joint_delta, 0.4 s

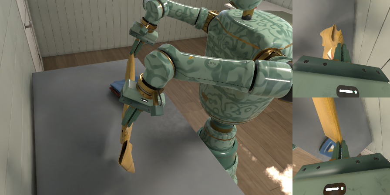R joints 107 25 -81 106 123 -126 45, 491 -91 1192, 42 -9 -91, 88 -19 43, 5. L joints -47 130 56 86 127 -76 -50, 586 333 1190, 41 -9 -91, 89 -19 42, 3. Torso joints 377. Base. Camera 662 807 1641, -21 -77 -60, -97 22 5

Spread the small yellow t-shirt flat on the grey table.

R511539489528510501518502 L476547514465513517476497 B499500528
